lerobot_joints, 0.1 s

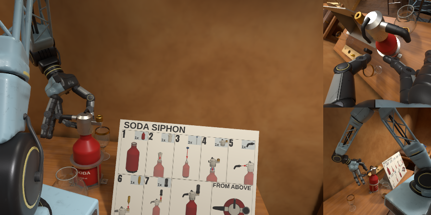R joints -26 34 7 110 -31 78 -73, 522 135 205, -24 -68 -70, -62 66 -42, 32, tips 0 -28 176, 30 125 157, 0 27 178, -30 124 157. Torso joints 521. Camera -153 -309 632, 88 22 -43, 27 -96 7
{"j1.pos": -25.5, "j2.pos": 34.5, "j3.pos": 7.3, "j4.pos": 110.3, "j5.pos": -30.7, "j6.pos": 77.5, "j7.pos": -72.9, "grip.pos": 21, "thumb_x.pos": 0.0, "thumb_y.pos": -28.4, "thumb_z.pos": 175.6, "index_x.pos": 30.3, "index_y.pos": 124.8, "index_z.pos": 156.5, "middle_x.pos": 0.0, "middle_y.pos": 26.7, "middle_z.pos": 177.7, "ring_x.pos": -30.3, "ring_y.pos": 124.3, "ring_z.pos": 156.8, "t1.pos": 520.9}

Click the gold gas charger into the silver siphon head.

{"j1.pos": -16.6, "j2.pos": 30.4, "j3.pos": 6.6, "j4.pos": 112.3, "j5.pos": -28.3, "j6.pos": 65.7, "j7.pos": -78.3, "grip.pos": 21, "thumb_x.pos": 0.0, "thumb_y.pos": -28.7, "thumb_z.pos": 175.5, "index_x.pos": 30.3, "index_y.pos": 124.0, "index_z.pos": 156.9, "middle_x.pos": 0.0, "middle_y.pos": 26.7, "middle_z.pos": 177.7, "ring_x.pos": -30.3, "ring_y.pos": 124.3, "ring_z.pos": 156.7, "t1.pos": 521.9}
